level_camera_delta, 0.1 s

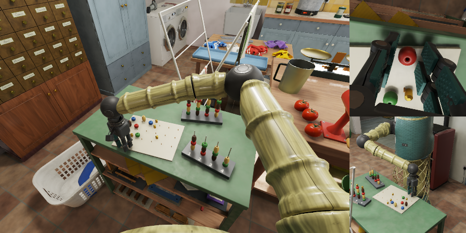R -243 649 508, 0 100 0, -84 0 54, 34. Base. Head 0 43. Camera 681, 0 68 74, 100 0 0

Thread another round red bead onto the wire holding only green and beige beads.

R500499499500500500483 B500500500
